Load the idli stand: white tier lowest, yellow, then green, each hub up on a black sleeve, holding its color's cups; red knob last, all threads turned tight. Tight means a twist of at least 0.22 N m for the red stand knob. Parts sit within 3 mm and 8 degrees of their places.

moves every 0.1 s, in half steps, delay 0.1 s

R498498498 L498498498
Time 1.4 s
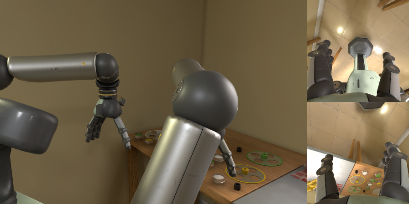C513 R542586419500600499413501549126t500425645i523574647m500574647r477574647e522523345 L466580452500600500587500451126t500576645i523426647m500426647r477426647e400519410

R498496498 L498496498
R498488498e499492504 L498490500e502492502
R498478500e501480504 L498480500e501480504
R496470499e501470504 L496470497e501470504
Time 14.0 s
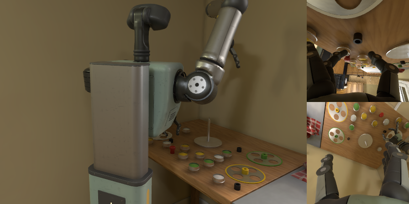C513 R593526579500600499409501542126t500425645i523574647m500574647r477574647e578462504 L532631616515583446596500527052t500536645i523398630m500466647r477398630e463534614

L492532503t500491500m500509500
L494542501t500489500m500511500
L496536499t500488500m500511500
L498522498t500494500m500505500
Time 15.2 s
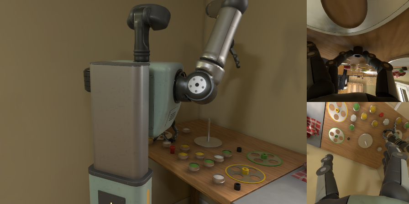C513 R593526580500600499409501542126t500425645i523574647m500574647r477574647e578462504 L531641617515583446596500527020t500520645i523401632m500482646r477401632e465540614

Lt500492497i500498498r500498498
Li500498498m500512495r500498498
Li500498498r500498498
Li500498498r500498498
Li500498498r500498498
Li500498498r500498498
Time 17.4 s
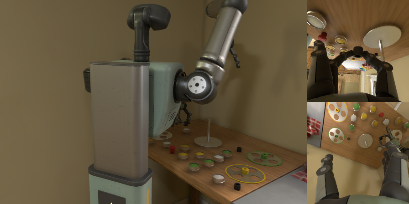C513 R593526580500600499409501542126t500425645i523574647m500574647r477574647e578462504 L554612616533583455580501561019t500520644i523412641m500483646r477412641e463531614

L581442495500462498500
L581442495500464498500
L577452495500468500500
L572464494500474500500
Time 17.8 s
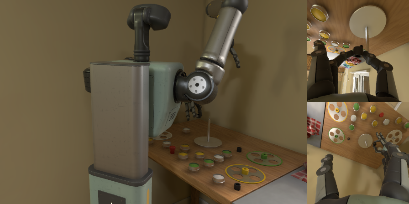C513 R593526579500600499409501542126t500425645i523574647m500574647r477574647e578462504 L573600616545583466559500580019t500520644i523412641m500483646r477412641e470530611

L553480495500484498500
L533494498
L514500500
hold
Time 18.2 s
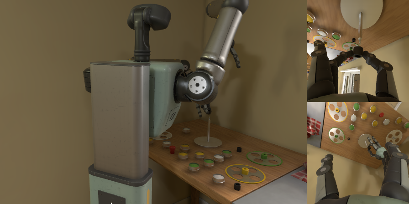C513 R594526579500600499409500542126t500425645i523574647m500574647r477574647e578462504 L586595615549583472549501587019t500520644i523412641m500483646r477412641e479529607

hold
hold
L496498497500498500500
hold
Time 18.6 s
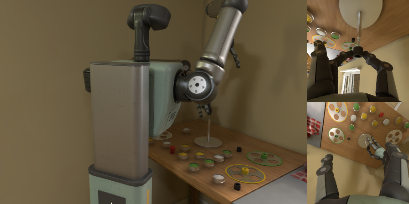C513 R593526579500600499409501542126t500425645i523574647m500574647r477574647e578462504 L586595616549583472549500587019t500520644i523412641m500483646r477412641e480529607

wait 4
L496498499
hold
hold
hold
L498506498
L501514496
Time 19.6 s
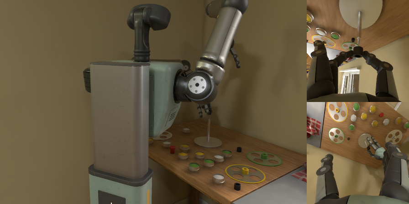C513 R594526579500600499409500542126t500425645i523574647m500574647r477574647e578462504 L586595616549583473548500588019t500520644i523412641m500483646r477412641e480529607

L503522496
L502526498
L498526498
L496524497
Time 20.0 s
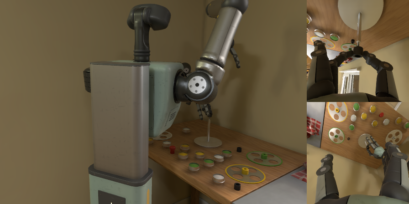C513 R594526579500600499409500542126t500425645i523574647m500574647r477574647e578462504 L587600616549583473548500588019t500520644i523412641m500483646r477412641e481532606

L496526497
L496528497
L496538497
L496550499
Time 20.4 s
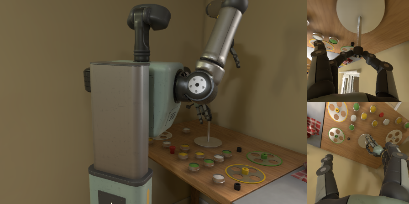C513 R594526579500600499409501542126t500425645i523574647m500574647r477574647e578462504 L587606615549583473548500588019t500520644i523412641m500483646r477412641e481535607

L496558497
L496558497
L498560498
L498560500502500500500
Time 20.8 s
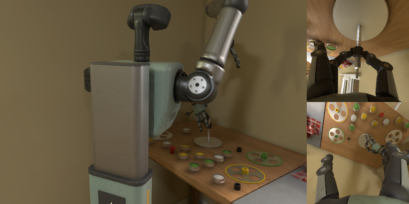C513 R594526579500600499409500542126t500425645i523574647m500574647r477574647e578462504 L587620615549583472548501588019t500520644i523412641m500483646r477412641e483544606

L496560497
L496556497
L496552497
L496542499
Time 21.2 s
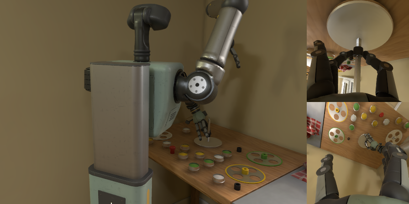C513 R594526579500600499409500542126t500425645i523574647m500574647r477574647e578462504 L587632615549583473548500587019t500520644i523412641m500483646r477412641e485550604

L498526500
L496512497
hold
hold
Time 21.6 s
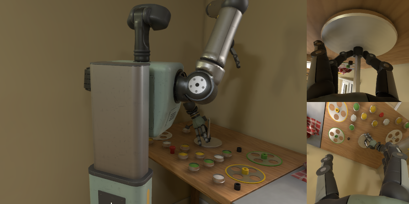C513 R594526579500600499409500542126t500425645i523574647m500574647r477574647e578462504 L587639616549583473548500588019t500520644i523412641m500483645r477412641e486554603

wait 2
Ri500505498r500505498
Ri500514493r500514493
Ri500523487r500523487
hold
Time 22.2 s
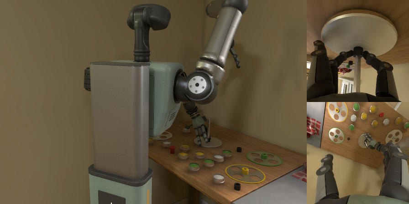C513 R594526579500600499409500542126t500425645i523582643m500574647r477582643e578462504 L587639616549583473548500588019t500520644i523412641m500483645r477412641e486554603

Ri500513491r500513491
Ri500509493r500509493
hold
hold
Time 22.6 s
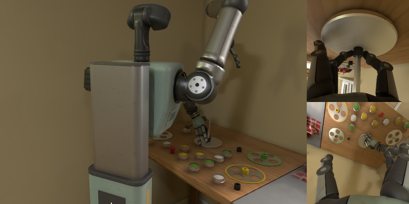C513 R594526579500600499409500542126t500424645i523599632m500574647r477599632e578462504 L587639616549583473548500588019t500520644i523412641m500483645r477412641e486554603

Rt500502500m500499500 Lt500494498i500498499m500509497r500498499
Rt500505500m500495500 Lt500498499i500499500m500503499r500499500
Rt500508500m500492500 Lt500501500m500499500
Rt500510500m500490500
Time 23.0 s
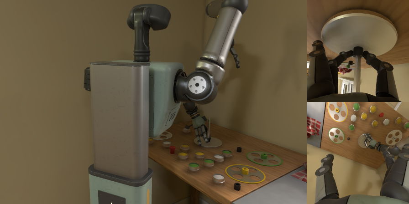C513 R594526579500600499409500542124t500428645i523603629m500570647r477603629e578462504 L587639616549583473548500588021t500521644i523412641m500482646r477412641e486554603

Rt500510500m500490500 Lt500501500i500501501m500499500
Rt500509500m500490500 L494496499t500501500i500500501r500499499
Rt500507499m500489499 L487484504t500503500m500497500
Rt500506499m500489499 L476470511t500508500i500495497m500493500r500494496
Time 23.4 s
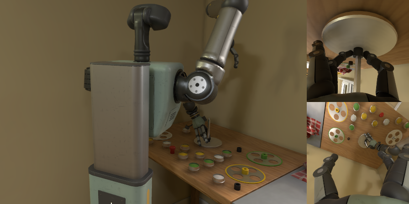C513 R594526579500600499409500542100t500439646i523603629m500557647r477603629e578462504 L586639616549583473548500588024t500522644i523412640m500481646r477414642e486554603

Rt500506500m500489500 L461460519t500510500i500491493m500489500r500487491
Rt500507500m500490500 L450452525t500512501i500492494m500487501r500490493
Rt500508500m500489500 L457434522501498504500t500512501i500492494m500487501r500489491
Rt500509500m500495500 L472416512505496511500t500509500i500493494r500492493
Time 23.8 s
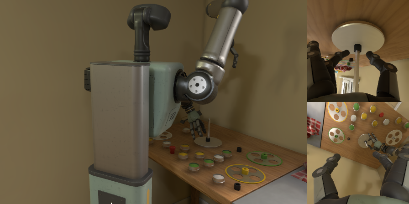C513 R593526580500600499409501542078t500447645i523603629m500543646r477603629e578462504 L577627621548584474547500588049t500534645i523403634m500467647r477404635e475546610

Rt500509500m500495500 L488398502508494515500i500494495
Rt500509500m500496500 L496390497510494517500
Rt500509499m500496500 L501388494509494519500i500496497e542410472
Rt500508499 L497390494507492519500i500498498r500499499
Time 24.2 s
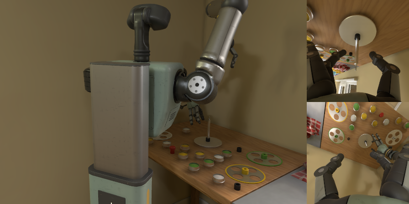C513 R593526579500600499409501542063t500457645i523603629m500537646r477603629e578462504 L576605621538591482543500590059t500539645i523398630m500463647r477398630e478529608

Ri500499501m500487498r500499501 L472416486507492519500
R494502499t500501500i500499500m500499500r500499500e497502504 L443450476507492519500
R483514508502494500500t500501500m500501500e506504499 L416474466507492519500i500498498
R469530518506488499500t500501500i500501499m500505501r500501499e523510497 L401488460507492519500e444464512
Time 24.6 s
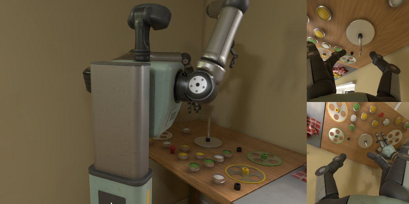C513 R593526580500600500409500542053t500461645i523601631m500532646r477601631e579462504 L568592618528595489538500592059t500540645i523399631m500462647r477398629e477519606

R457552530509482495500i500502498r500502498 L395496455507492521500e445454507
R446566539513476496500 L395500455507492521500i500497497e450448499
R442574542515472496500i500504496m500501500r500504496e553536523 L397500456507494521500e454446494
R441576544514472498500i500504496r500504496e546538535 L397500456505494521500e459450490
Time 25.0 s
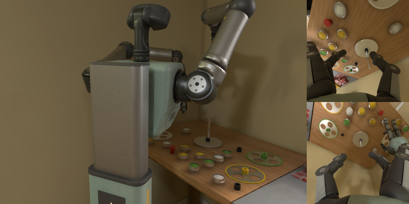C513 R582541588503600508403500525056t500461644i523599633m500535647r477599633e588467505 L542592608512599497532499595060t500540645i523399631m500462647r477398629e461506608

R441576544514472498500e537540541 L397500456505492521500e463450487
R439576544514472498500e527536542 L397498456503492521500e466454483
R442574542514474500500 L397498456503492521500e470454480
R442576542514474500500 L397500456505492523500e472456480
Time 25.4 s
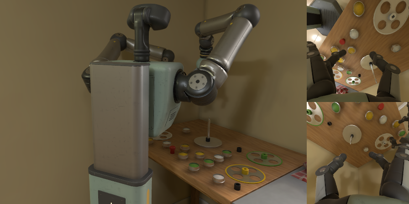C513 R570557599501598518400500505057t500462644i523599632m500536647r477599632e594475514 L520592599497600501526500597060t500540645i523399631m500462647r477398629e452495604

R441576544514472500500 L397498456505492523500e474468484
R443578545514472502500 L397498458503492521500e474468480
R443576545514472502500 L397500458503492521500e477464477
R444576543514472502500 L399500456503492523500e480472481
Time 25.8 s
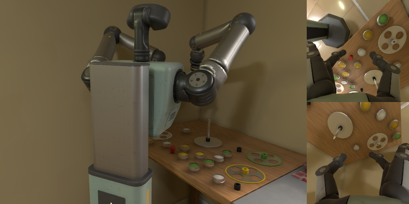C513 R557574609496596527401500484057t500462644i523599632m500536647r477599633e594482525 L497592589482598504520499598060t500540645i523399631m500462647r477398629e446487600

R446576543514472504500 L399498456501492522500e479486491
R445576545514472504500 L401502458501492522500e480494497
R445576545514472504500 L418518464503492521500
R445578545513472506500 L437540471503492521500
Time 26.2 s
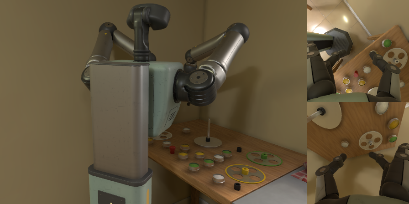C513 R546589618488593534406500467057t500462644i523599633m500536647r477599633e593489534 L478593582468595505514500599060t500540645i523399631m500462647r477398629e442485598

R449578546513474506500 L468572481501492522500
R449576546513474506500e483562552 L493594491501492522500
R449576547513472508500e479564550 L503586496502494516500
R447576545513472508500 L500564498501496510500
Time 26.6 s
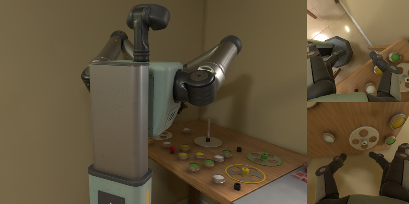C513 R534606628477589539414500448057t500462644i523599633m500536647r477599633e590502545 L472609579453588504508500600060t500540645i523399631m500462647r477398629e455495603

R445576545513472508500 L498532498501498504500
R443572545511474508500e482594542
R445566545509478507500e472594541 L499498496500500500500
R450556544507484505500
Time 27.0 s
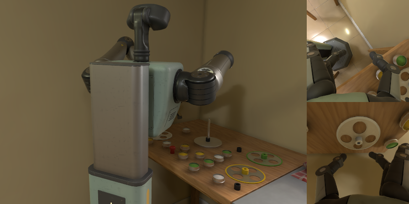C513 R520624640462584539427500431057t500462644i523599633m500536647r477599633e584523557 L472615579450587503507500600060t500540645i523399631m500462647r477398629e463502605

R459538535504492503500
R471520522
R484506510502500500500 L500498498
hold
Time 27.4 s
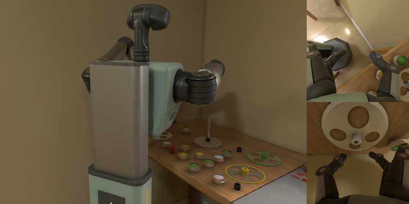C513 R513630646460583539430500428057t500462644i523599633m500536647r477599633e578530561 L472615579450587503507500600060t500540645i523399631m500462647r477398629e463502605

hold
hold
hold
R501498496 L502500498
hold
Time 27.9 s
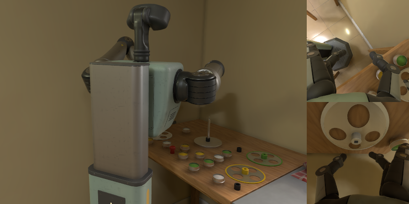C513 R513630646460583539430500429057t500462644i523599633m500536647r477599633e577530561 L472615579450587503507500600060t500540645i523399631m500462647r477398629e464502605

L503498496
hold
hold
hold
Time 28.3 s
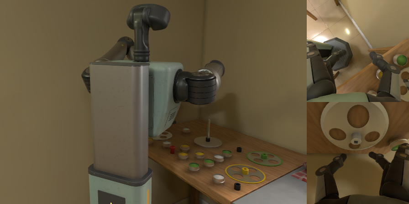C513 R513630646460583539430500429057t500462644i523599633m500536647r477599633e577530561 L473615579450587503507500600060t500540645i523399631m500462647r477398629e464502605

R503504496t500503500m500497500
R505512495t500507500m500493500
R507526495t500510500m500490500
R508536497t500512500m500489500
R505540497t500511500m500488500
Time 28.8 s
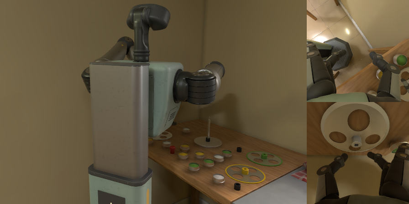C513 R514633645460583539430500429046t500467645i523599633m500530647r477599633e578533561 L473615579450587503507500600060t500540645i523399631m500462647r477398629e464502605

R500536498t500511500m500495500e500544502
R498526498t500504500m500495500
R500514498m500499500
R500506498t500504499i500503497m500491498r500503497
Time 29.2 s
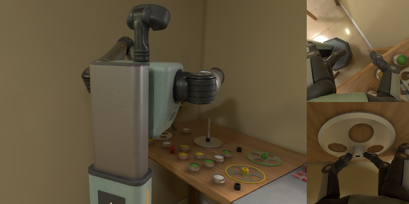C513 R515642645460583539430500428027t500477645i523599633m500522647r477599633e578540562 L473615579450587503507500600060t500540645i523399631m500462647r477398629e464502605

Rt500508498i500499500m500485495r500499500
Rt500505498i500496503m500489496r500496503
R500498498t500507498i500495504m500488496r500495504
Rt500505498i500496503m500491497r500496503
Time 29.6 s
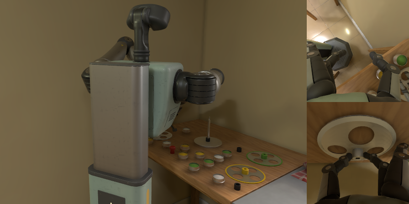C513 R514642645460583539430500428025t500477645i523595636m500520646r477595636e578541562 L473615579450587503507500600060t500540645i523399631m500462647r477398629e464502605

hold
Ri500503498r500503498
Ri500503498r500503498
hold
Ri500503498r500503498
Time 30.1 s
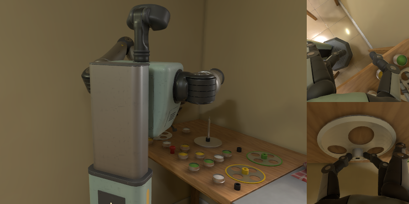C513 R514642645460583539430500428025t500477644i523593637m500520646r477593637e578541562 L473615579450587503507500600060t500540645i523399631m500462647r477398629e464502605

Ri500503498r500503498
hold
Ri500503498r500503498
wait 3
R500488498
R500474498500500502500
R503446496500502502500
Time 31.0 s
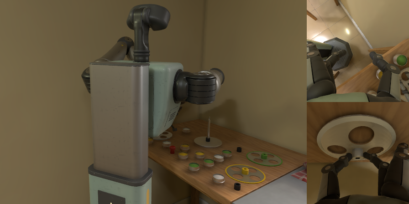C513 R514640645460583539430500429025t500477644i523596635m500520646r477596635e578539561 L473615579450587503507500600060t500540645i523399631m500462647r477398629e464502605

R511424493500506500500
R532416486500522500500
R555422479498538500500e544442472
R570428475498550500500e545444468
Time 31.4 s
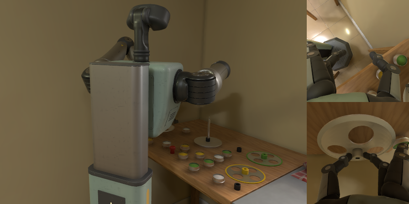C513 R520626644464583543422499437025t500477644i523596635m500520646r477596635e584531559 L472615579450587503507500600060t500540645i523399631m500462647r477398629e464502605

R574430474500554500500e541452467
R576430474500556500500e535454466
R576434474498556500500
R578436472498558498500
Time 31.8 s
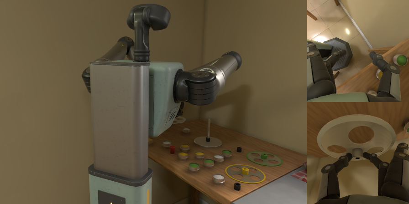C513 R539609638487583554402499479025t500477644i523596635m500520646r477596635e595517549 L473615579450587503507500600060t500540645i523399631m500462647r477398629e464502605

R581442469500558498500
R584450463500558500500e509462477
R587462457498560500500
R589476458498562500500
